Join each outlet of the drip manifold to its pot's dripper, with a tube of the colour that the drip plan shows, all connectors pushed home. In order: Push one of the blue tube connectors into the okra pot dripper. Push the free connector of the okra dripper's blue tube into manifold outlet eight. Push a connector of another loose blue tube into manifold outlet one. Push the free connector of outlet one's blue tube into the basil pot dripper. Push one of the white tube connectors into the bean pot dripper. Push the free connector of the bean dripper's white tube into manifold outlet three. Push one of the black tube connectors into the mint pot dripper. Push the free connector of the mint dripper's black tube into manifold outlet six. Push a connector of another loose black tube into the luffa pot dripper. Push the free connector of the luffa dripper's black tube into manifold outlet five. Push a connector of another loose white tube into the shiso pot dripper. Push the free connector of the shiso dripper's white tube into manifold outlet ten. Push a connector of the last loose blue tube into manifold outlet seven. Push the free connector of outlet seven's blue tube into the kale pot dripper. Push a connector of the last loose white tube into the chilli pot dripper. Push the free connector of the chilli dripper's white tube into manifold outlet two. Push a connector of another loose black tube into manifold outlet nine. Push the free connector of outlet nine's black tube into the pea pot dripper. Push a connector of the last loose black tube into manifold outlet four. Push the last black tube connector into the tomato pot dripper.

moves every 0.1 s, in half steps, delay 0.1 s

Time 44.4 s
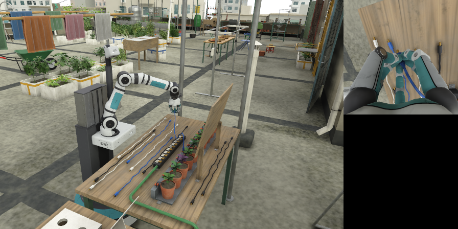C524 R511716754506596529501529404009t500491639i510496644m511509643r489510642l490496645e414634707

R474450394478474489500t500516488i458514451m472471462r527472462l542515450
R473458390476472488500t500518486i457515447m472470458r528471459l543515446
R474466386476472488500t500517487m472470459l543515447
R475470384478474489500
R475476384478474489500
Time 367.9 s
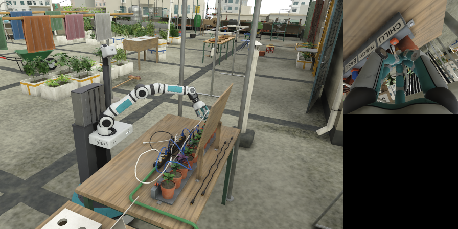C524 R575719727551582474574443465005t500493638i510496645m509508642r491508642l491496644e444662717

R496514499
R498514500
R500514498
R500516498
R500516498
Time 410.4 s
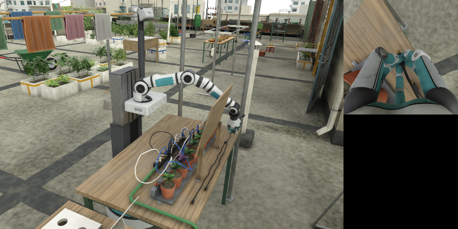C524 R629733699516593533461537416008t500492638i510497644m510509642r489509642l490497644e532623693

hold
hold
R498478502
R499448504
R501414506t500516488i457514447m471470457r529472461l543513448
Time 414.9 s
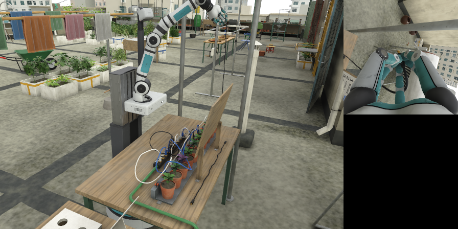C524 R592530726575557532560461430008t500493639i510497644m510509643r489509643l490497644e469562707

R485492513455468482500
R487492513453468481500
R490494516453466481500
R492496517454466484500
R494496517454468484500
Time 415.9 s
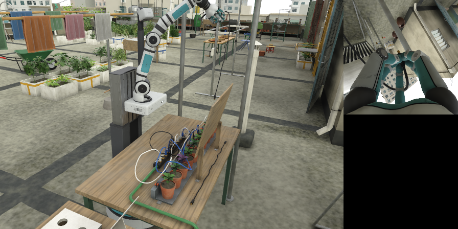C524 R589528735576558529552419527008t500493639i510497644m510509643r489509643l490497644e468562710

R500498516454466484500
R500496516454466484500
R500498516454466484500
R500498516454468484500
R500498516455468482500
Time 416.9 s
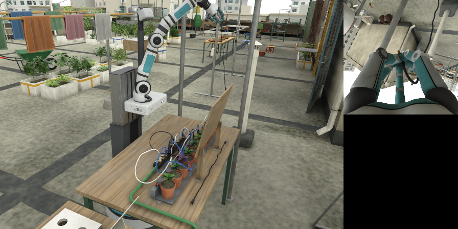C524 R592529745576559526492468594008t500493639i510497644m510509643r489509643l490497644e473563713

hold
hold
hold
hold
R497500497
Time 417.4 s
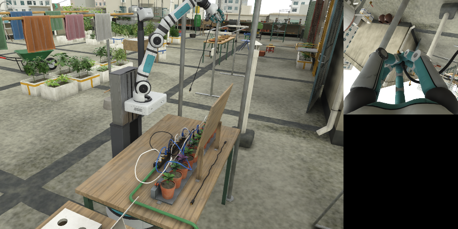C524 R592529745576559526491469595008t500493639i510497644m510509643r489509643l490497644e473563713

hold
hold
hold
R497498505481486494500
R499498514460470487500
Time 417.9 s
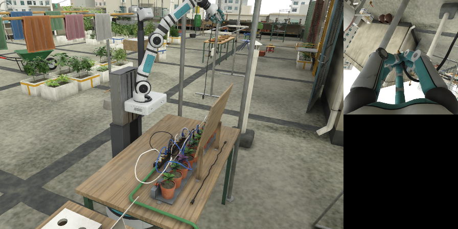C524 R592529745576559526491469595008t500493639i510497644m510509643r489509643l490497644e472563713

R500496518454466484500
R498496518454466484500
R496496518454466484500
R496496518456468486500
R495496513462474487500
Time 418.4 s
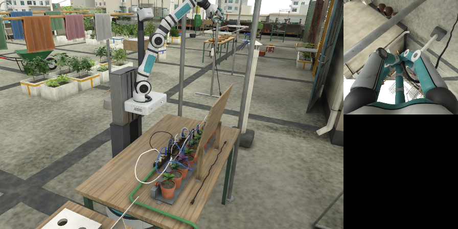C524 R592529750577559525461511592008t500493639i510497644m510509643r489509643l490497644e474564715

R496498509470478489500
R493496505
R494498499496496499500
R497498497
R498498498500500500500
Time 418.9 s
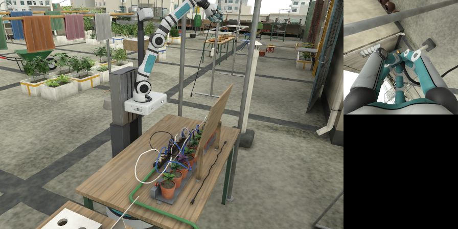C524 R592528752577559524449534579008t500493639i510497644m510509643r489509643l490497644e475564716

hold
hold
B497498500
B490493500
B480487500
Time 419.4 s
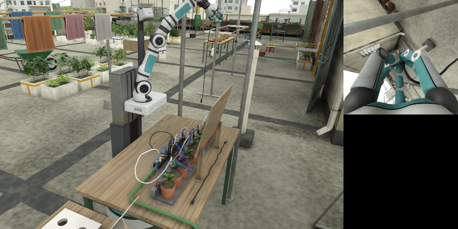C524 R592529752577559524449534579008t500493639i510497644m510509643r489509643l490497644e473564716

B470480500
B461473500
B454469500
B449466500
B447465500
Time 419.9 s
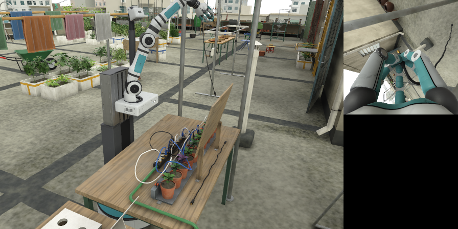C524 R567528748577559524449534579008t500493639i510497644m510509643r489509643l490497644e447564711

B448465501
B451467501
B455469500
B461474500
B470480500
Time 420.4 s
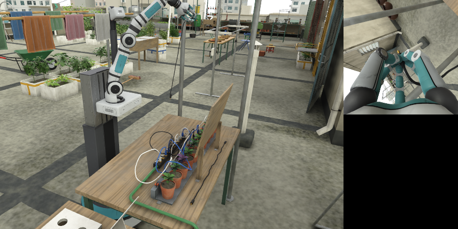C524 R538528744577559524449534579008t500493639i510497644m510509643r489509643l490497644e422564707

B480486500
B490493500
hold
hold
hold
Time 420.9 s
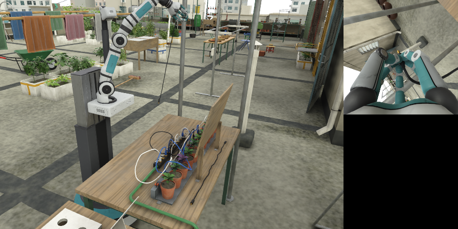C524 R527528742577559524449534579008t500493639i510497644m510509643r489509643l490497644e411564706

hold
hold
hold
hold
hold
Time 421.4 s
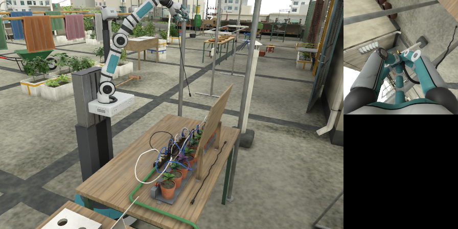C524 R527528742577559524449534579008t500493639i510497644m510509643r489509643l490497644e410564706

hold
R497500497
R495506497e502510500
R495516497e504522501
R497526497e504532501
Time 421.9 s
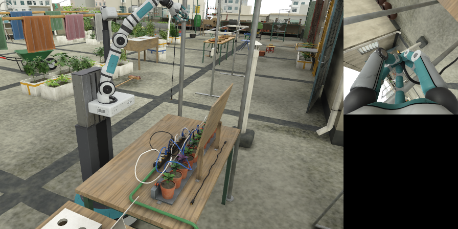C524 R527529742577559524449534579008t500493639i510497644m510509643r489509643l490497644e410565705

R498534500e504538501
R496542499e498540500
R497548497e490538498
R495548497e486536497
R495542497e494538499
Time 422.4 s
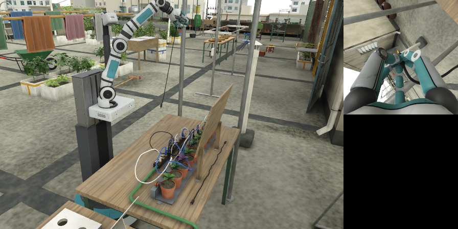C524 R527540742577559524449534579008t500493639i510497644m510509643r489509643l490497644e409574705

R496538499e502542500
R498538500e504542501
R497536497e504542501
R495536497e502542500
R497540497e500542500
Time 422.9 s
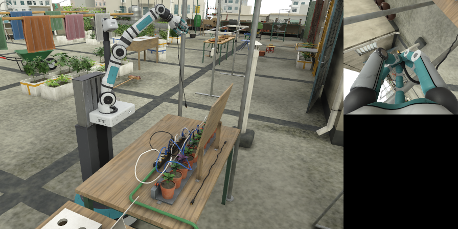C524 R527552742577559524449534579008t500493639i510497644m510509643r489509643l490497644e408587705

R496540499e502542500
R496536499e506544501
R497538497e502542500
R497538497e502540500
R497536497e502542500
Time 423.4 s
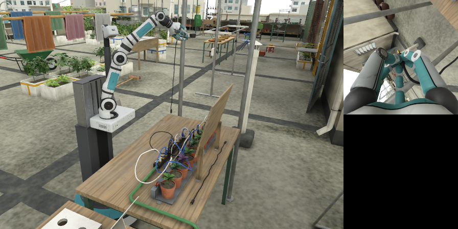C524 R527564742577559524449534579008t500493639i510497644m510509643r489509643l490497644e408598705

R496536499e506542501
R496540499e502542500
R497540497e500542500
R497536497e504542501
R497536497e504542501
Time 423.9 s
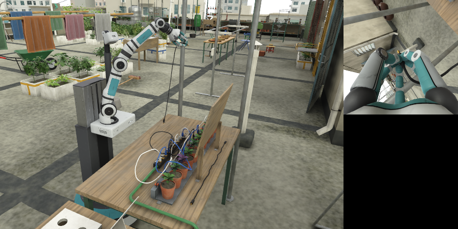C524 R527574742577559524449534579008t500493639i510497644m510509643r489509643l490497644e408607705

R496538499e502542500
R496540499e500542500
R497540497e500542500
R497538497e504542501
R497538497e504542501
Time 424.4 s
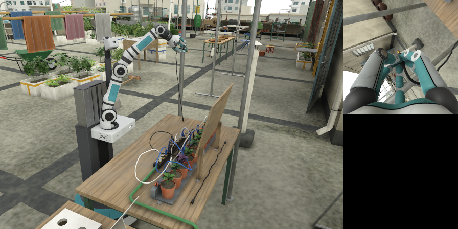C524 R527586742577559524449534579008t500493639i510497644m510509643r489509643l490497644e408620705

R498540500e502542500
R498538500e504542501
R497530497e511544505
R497522497e519544506
R497514497e513528505
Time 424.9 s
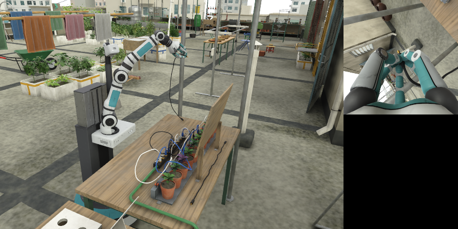C524 R527596742577559524449534579008t500493639i510497644m510509643r489509643l490497644e410632705

R498506500
hold
hold
hold
hold
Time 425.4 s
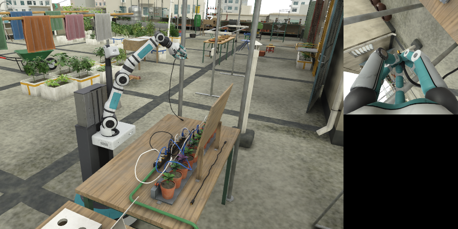C524 R527597742577559524449534579008t500493639i510497644m510509643r489509643l490497644e410633706

R482518478499504506500
R469540456501508513500
R455556437510518519500
R449566423518530520500
R447570415523536517500
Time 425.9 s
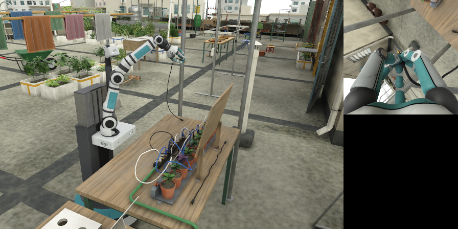C524 R522605734574564521452528584008t500493639i510497644m510509643r489509643l490497644e400630701

R446568410525538516500
R449566407528542514500
R454566404528546512500
R473566400526548510500
R496564397527548508500
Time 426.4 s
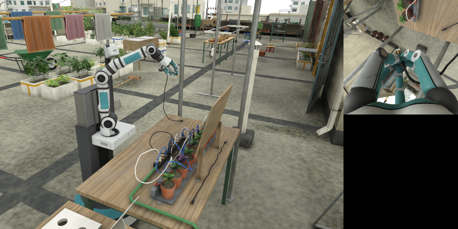C524 R508626707570570509490497599008t500493639i510497644m510509643r489509643l490497644e373629697

R510560392527550508500
R509556387527550506500
R501554385526550504500
R495552386524550501500
R486552386525550499500
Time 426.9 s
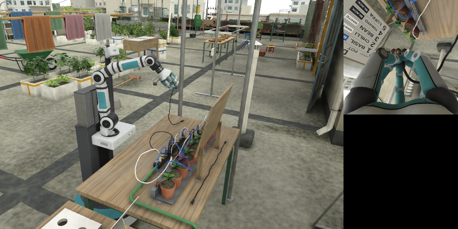C524 R509640680568573497531475592008t500493639i510497644m510509643r489509643l490497644e372629699

R480552389525550499500
R473554392523550499500
R467556392523550499500
R459558397525550497500
R455562400525550497500
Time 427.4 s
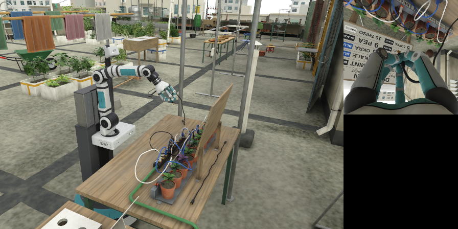C524 R502657647564575483569454556008t500493639i510497644m510509643r489509643l490497644e373629702

R451566407523550497500
R445572414526550495500
R441578423528552496500
R441584432528552496500
R457590437528550496500
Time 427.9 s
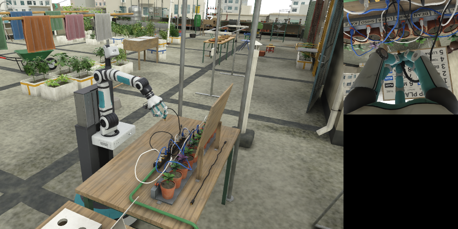C524 R488677623556579474582443505008t500493639i510497644m510509643r489509643l490497644e375629704

R475596437530546496500
R503602441526536502500
R524604448523526505500
R526600467514514503500
R516590485504504501500
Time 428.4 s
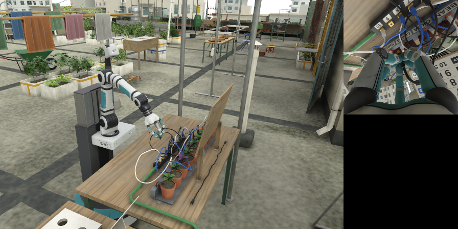C524 R487704608547585476577448464008t500493639i510497644m510509643r489509643l490497644e389628692

R507576497
R504568499
R504556499
R504542499
R500524498
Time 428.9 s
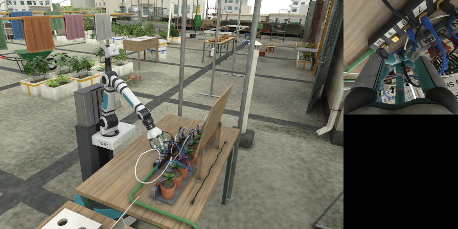C524 R489722606546585476577448464008t500493639i510497644m510509643r489509643l490497644e393629687

hold
hold
hold
R502472500
R502446500
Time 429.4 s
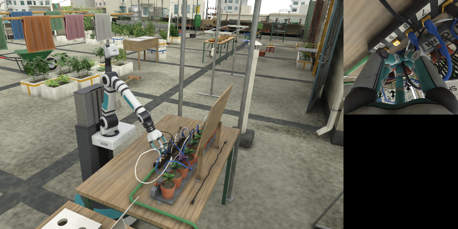C524 R490725606546585476577448464008t500493639i510497644m510509643r489509643l490497644e395630686

R495438503
R487442505
R469460510
R456482515
R451512518
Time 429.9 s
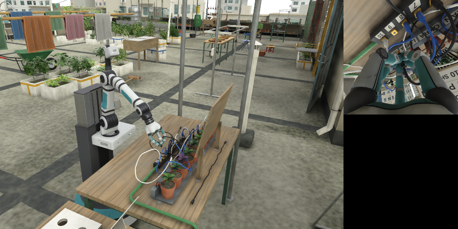C524 R484712608546585476577448464008t500493639i510497644m510509643r489509643l490497644e387628693

R455536517
R471552510
R489558502
R511550494
R531532489
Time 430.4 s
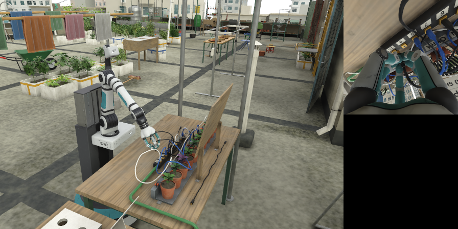C524 R479725610546585476577448464008t500493639i510497644m510509643r489509643l490497644e387628693

R540514486
R540500484
R534494487
R525492489
R514494493
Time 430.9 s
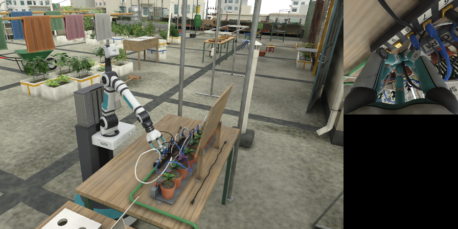C524 R489726607546585476577448464008t500493639i510497644m510509643r489509643l490497644e394629686

hold
hold
hold
R502510500503500505500
R504522501505500507500
R504524499
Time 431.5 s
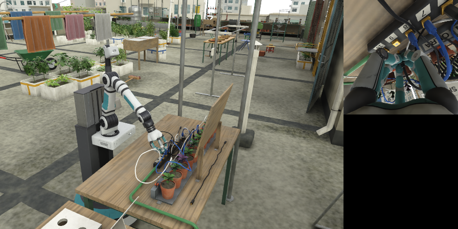C524 R490726607545586477578449464008t500493639i510497644m510509643r489509643l490497644e395630685

R502518500
R500516502
R498518502
R498520500500500502500
R500522500
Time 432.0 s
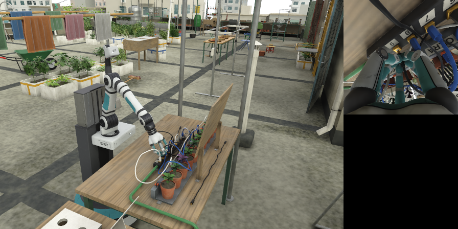C524 R491731606544587478579451463008t500493639i510498644m510509643r489509643l490497644e398630683

hold
R500522500
R500522500502500502500
hold
R500520500
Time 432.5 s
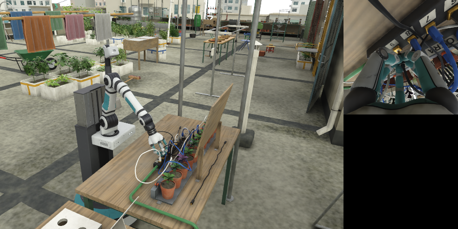C524 R491731606544587477578450463007t500494639i510498644m510510643r489509643l490498644e398631683

R500506500
R498490502
R498480502
R498476502
R500484500
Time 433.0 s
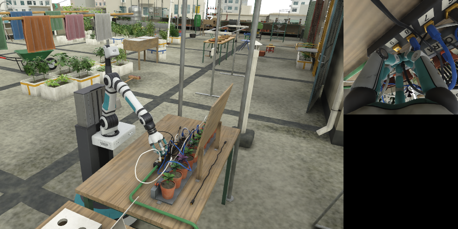C524 R491729606543587478579451462007t500493639i510498644m510509643r488509643l490497644e397630684

hold
hold
hold
hold
hold
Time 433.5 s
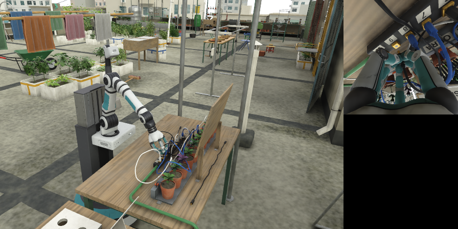C524 R491727607543587478579452463007t500493639i510498644m510509643r489509643l490497644e397630684

R500500502
R502500502
hold
hold
hold
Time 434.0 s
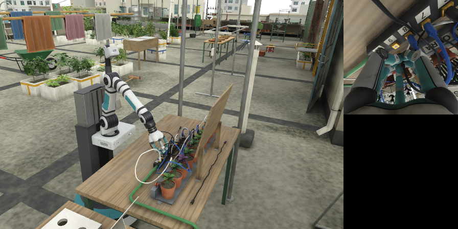C524 R491728607543587478579452463007t500493639i510498644m510509643r488509643l490497644e397630684

R498504498500500502500
R499508496
R498512498500502502500
R498514500
R498516502
